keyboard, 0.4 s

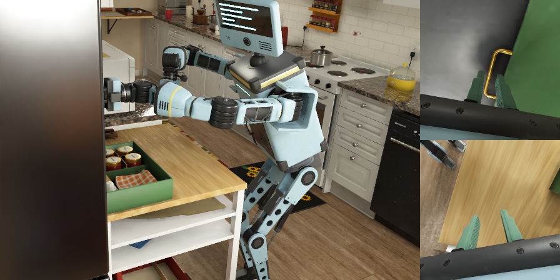R -150 675 1997, 1 98 -22, -41 -19 -89, 39. L -400 484 1474, -87 0 -49, -1 100 1, 22. Base. Camera 848, 2 39 92, 100 -6 0

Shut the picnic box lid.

L> a5 s3
